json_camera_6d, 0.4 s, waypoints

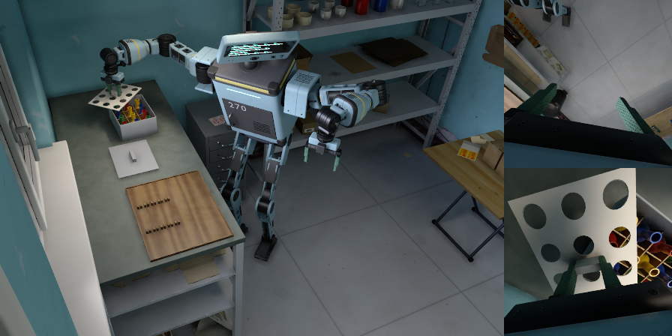R -720 -395 2376, -5 76 65, 95 24 -20, 39. L 273 -20 1786, -3 77 64, 90 30 -32, 110. Base. Camera 1376, 3 -77 -64
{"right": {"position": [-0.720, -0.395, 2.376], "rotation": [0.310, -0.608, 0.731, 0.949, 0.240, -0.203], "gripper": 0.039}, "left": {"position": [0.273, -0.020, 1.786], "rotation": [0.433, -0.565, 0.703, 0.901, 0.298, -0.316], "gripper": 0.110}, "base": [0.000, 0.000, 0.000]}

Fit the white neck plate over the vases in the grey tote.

{"right": {"position": [-0.669, -0.364, 2.339], "rotation": [-0.116, -0.655, 0.747, 0.991, -0.027, 0.130], "gripper": 0.000}, "left": {"position": [0.273, -0.020, 1.786], "rotation": [0.433, -0.565, 0.703, 0.901, 0.298, -0.316], "gripper": 0.110}, "base": [0.000, 0.000, 0.000]}
